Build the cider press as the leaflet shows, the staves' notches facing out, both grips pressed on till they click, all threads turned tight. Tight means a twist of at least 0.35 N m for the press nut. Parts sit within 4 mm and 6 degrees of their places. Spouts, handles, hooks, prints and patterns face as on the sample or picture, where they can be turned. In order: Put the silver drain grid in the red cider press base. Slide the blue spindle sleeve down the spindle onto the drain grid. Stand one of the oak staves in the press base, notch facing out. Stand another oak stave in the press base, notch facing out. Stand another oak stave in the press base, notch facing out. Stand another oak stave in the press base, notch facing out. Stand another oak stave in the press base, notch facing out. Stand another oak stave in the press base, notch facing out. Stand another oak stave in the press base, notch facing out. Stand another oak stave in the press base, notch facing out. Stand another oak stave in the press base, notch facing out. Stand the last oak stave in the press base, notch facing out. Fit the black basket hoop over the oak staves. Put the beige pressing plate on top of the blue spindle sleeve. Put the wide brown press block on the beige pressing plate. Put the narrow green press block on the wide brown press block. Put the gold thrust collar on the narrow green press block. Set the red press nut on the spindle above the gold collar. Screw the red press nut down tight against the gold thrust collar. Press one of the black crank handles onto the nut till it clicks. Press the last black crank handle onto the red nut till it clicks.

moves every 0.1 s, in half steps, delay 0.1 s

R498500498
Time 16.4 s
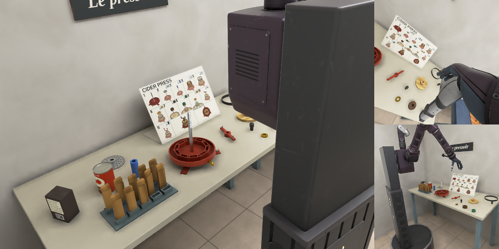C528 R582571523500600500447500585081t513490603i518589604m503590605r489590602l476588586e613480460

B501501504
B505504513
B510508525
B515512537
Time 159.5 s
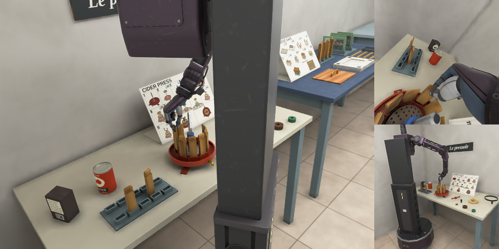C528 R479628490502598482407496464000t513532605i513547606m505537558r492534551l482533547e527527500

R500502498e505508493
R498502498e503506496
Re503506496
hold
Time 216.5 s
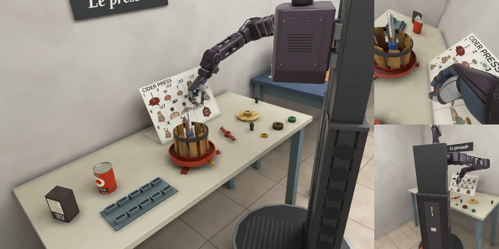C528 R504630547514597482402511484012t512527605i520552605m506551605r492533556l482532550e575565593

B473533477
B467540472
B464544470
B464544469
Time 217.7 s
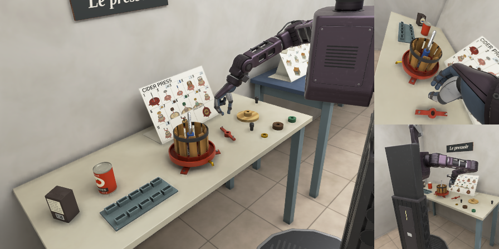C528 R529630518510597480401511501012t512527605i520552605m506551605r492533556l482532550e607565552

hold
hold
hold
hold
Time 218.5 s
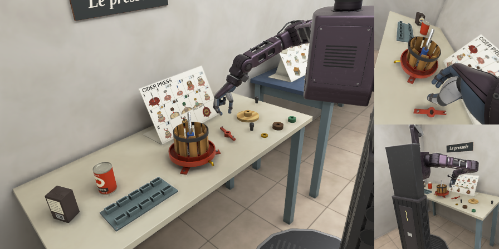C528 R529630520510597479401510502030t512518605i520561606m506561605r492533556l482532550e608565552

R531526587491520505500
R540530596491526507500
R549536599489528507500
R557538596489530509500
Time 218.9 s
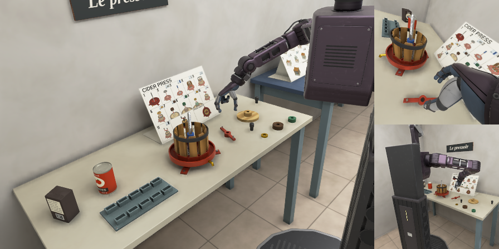C528 R535635536503596473401508514053t512507605i520572605m506572605r492533556l482532550e617564552

R562540593489530509500
R564540591491530509500
R566538588491528509500
R567536586493526509500
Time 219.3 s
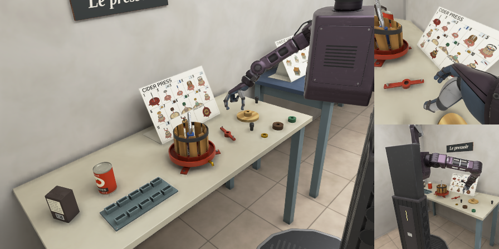C528 R546643555491593465406503534053t512507605i520572605m506572605r492533556l482532550e626565551

R566532576495520509500
R563528565497514506500
R550520546499508504500
R536514528
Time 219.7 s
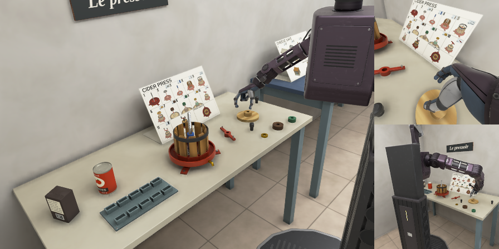C528 R559650571481591463412500547053t512507605i520572605m506572605r492533556l482532550e632571547

R518510512
R506508503e501516494
hold
hold
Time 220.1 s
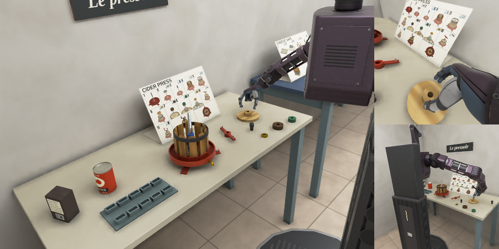C528 R564652576479591463412499548053t512507605i520572605m506572605r492533556l482532550e633574546

hold
hold
R498506496
R497516494
R497526494
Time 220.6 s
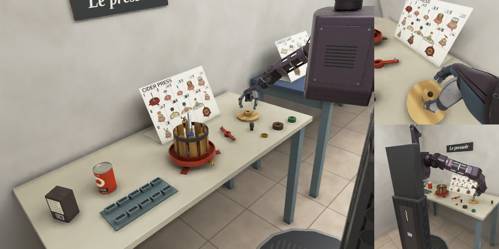C528 R564653576479591463412500548053t512507605i520572605m506572605r492533556l482532550e633574546

R499530496t500503500i500495500m500495500
R499528496
R499520496t500503500i500495500m500495500
R500510498t500503500i500495500m500495500
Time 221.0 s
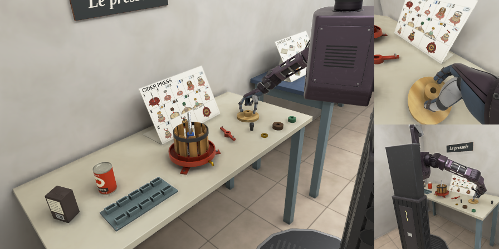C528 R564659575479591463412500548048t512508605i520569605m506569605r492533556l482532550e631579544

Rt500503500i500495500m500495500
Rt500503500i500495500m500495500
Rt500504500i500495500m500495500
Rt500504500i500495500m500495500
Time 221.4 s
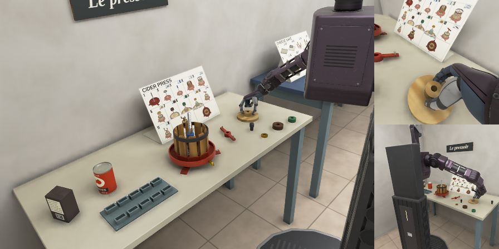C528 R564660575479591463412500548039t512512605i520563605m506563605r492533556l482532550e630580544

Rt500505500i500495500m500495500
Rt500501500i500497500m499500500
Rt501508499i500497499m499497499r500500499
Rt501515497i499495499m499494498r500500498l500500498
Rt502520495i499492498m500491497r500500497
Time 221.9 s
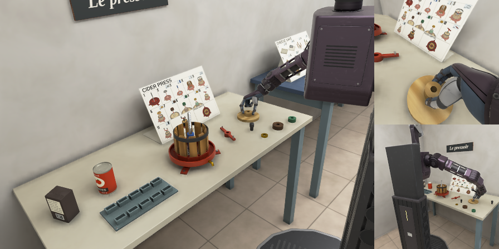C528 R564660575479591463412500548033t513514605i520559605m505560605r492533555l482532550e630580544

Rl501500498
R498494498t501519496i499489498m500489497r500500498l501500498
R496488497r500500498
R485472492500496500500t501519496r500500498l500500498
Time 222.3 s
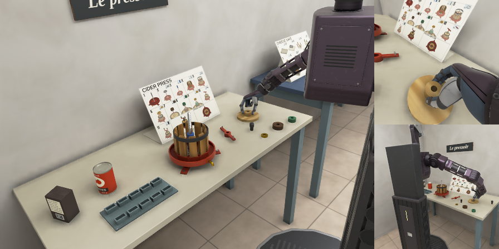C528 R563660575479591463412500548032t513515604i520559606m505559605r492533552l483533547e630580544

R472452485500492500500
R457430479500488500500r500500498l500500498
R444416473500484500500
R435410468498482500500
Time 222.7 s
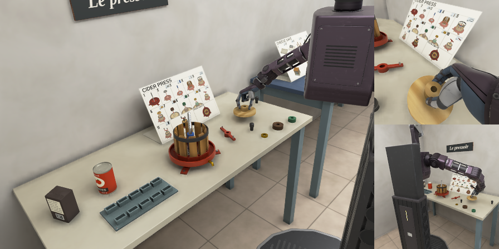C528 R557649572482591462410500543031t512515605i520559606m505559606r492533550l482533545e631574546

R431408464498480500500r500501498l500501499
R430410460500480500500
R429418453500482500500
R430430440500484500500
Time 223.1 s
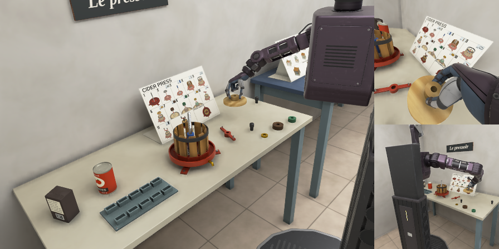C528 R544632565487591460405500531031t512515605i520559606m505559606r492534548l482534544e628567549

R432444426500486500500
R433450416500486500500r499501499l500501499
R434456412498488500500
R432458408498488500500
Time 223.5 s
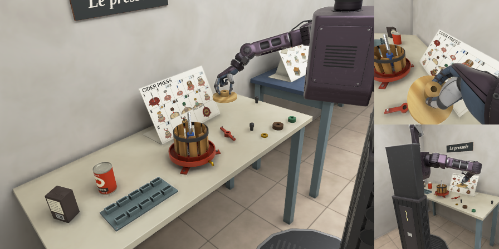C528 R531621550491591459402500521031t512515605i520559606m505559606r492534548l482534543e622566551

R434462408498488500500e446502503
R434460406500488502500e438500502
R434460408500488502500i499490497r500501500e434496500
R434462408500488500500e427502495
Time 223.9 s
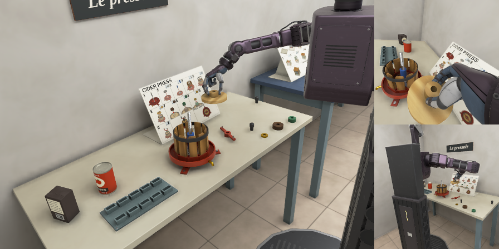C528 R518613532495591458401500513031t512515605i520559606m505559606r491535547l482535543e611566552

R434460408500488500500e418502490
R434460408500488500500
R434462408500488500500
R438470411500490500500
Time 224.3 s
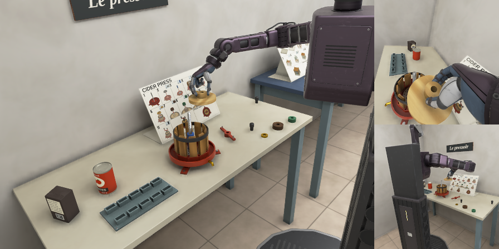C528 R504606514498591458400500505031t512515605i520558605m505559606r491536547l482535543e595566550

R443486419500492502500
R455506433500494502500
R468520452
R482522470500498500500
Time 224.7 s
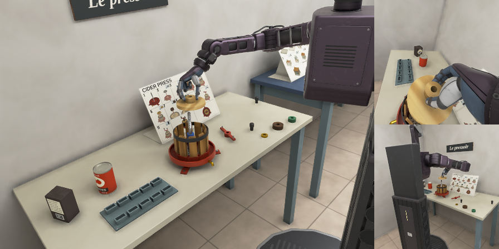C528 R494604498500591458400500499031t512515605i520558605m505559606r491536547l482535543e580567544

R494516485
R499508494
hold
hold
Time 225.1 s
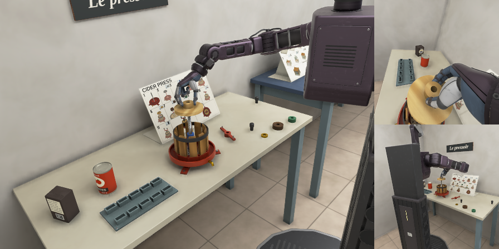C528 R492607496501591458400500498031t512515605i520558605m505559606r491536547l482535543e577570542

hold
R499504496
R499508496
R500514498
R502520498
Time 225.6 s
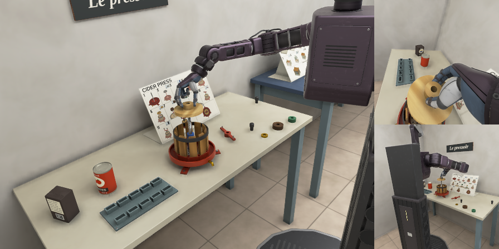C528 R492609496501591458400500498031t512515605i520558605m505559606r491536547l482535543e577570542

R502536498e501514496
R502552498e501518494
R500564498
R500568498
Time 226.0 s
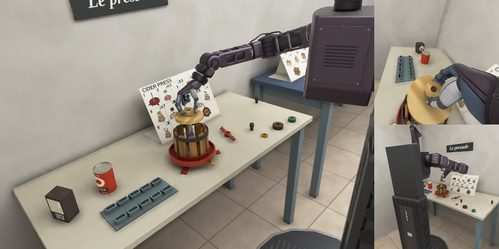C528 R492617496501591458400500498031t512515605i520558605m505559606r491536547l482535543e577573541

R502568498
R501560496
R501544496
R500524498t501515497i499493498m500493497
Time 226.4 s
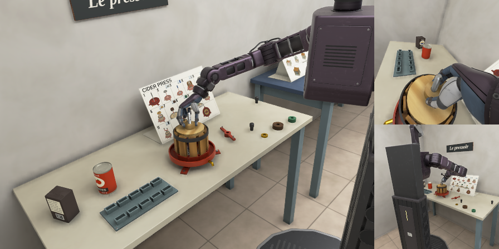C528 R492630496501591458400500498031t512515605i520558605m505559606r491536547l482535543e577579538

R500510498t500505499i500498499m500497499
Rt500499500i500501500m500501500
Rt500497500i500503500m500503500
Rt500495500i500505500m500505500
Rt500491500i500512500m500513500r500500501l500500502
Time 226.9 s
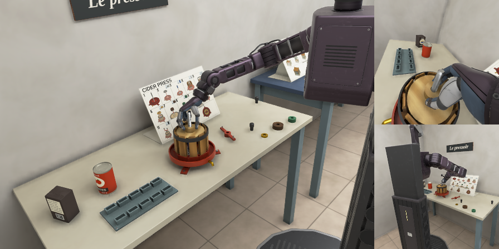C528 R492632496501591458400500498035t512513605i520560605m505560605r491536547l482535543e577581537

Rt500495500i500509500m500514500r500499505l500499503
Rt500499500m499512500r500500504l500498505
Rm499507500r500499503l500499503
Rr500500502l500500503
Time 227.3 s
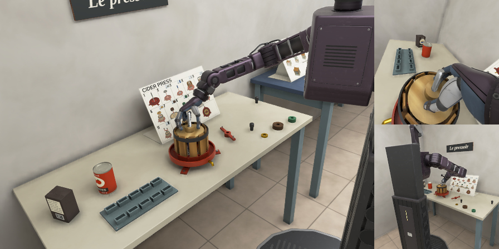C528 R492632496501591458400500498053t512506605i520570605m505573605r491535551l482533546e577581537

hold
Rm500500499r500500502
Rm500499500l501500501
Rm500498500r500500502
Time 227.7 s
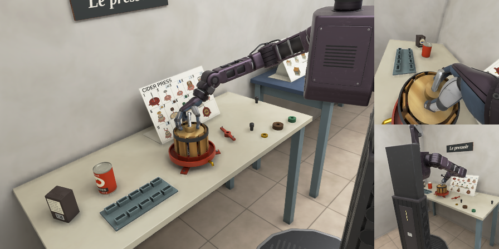C528 R492632496501591458400500498053t512508605i520570605m505575605r492535553l481533549e577581537

Rm500497501
R502494498m500496501l500500501
R502486498r500499501
R500468500500498500500m500497500
